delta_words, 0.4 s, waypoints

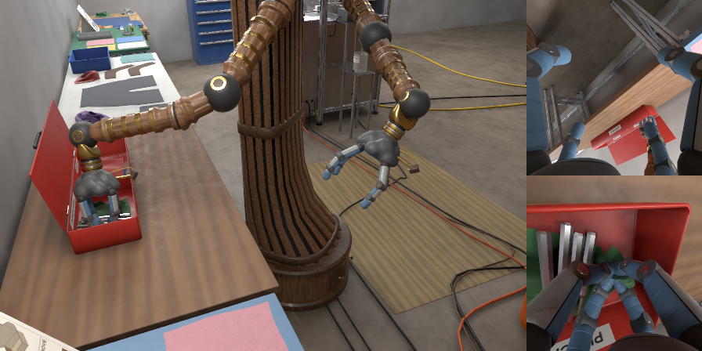R -493 715 926, 13 93 -35, -44 -26 -86, 2, tips 0 -11 179, 11 -2 179, -3 11 179, -9 -1 178. L 232 608 960, -57 81 -15, 28 2 -96, 160, tips 0 89 179, 90 0 179, 0 -90 179, -90 0 179. Base. Camera 1599, -2 51 86, 100 3 0

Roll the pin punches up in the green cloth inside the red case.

R right 1 up 4 near 1 tipnear 1 close 2t500523485i468503477m504469478r531501477 L right 0 close 1t500500500i501500499m500501500r500500499 B500500500
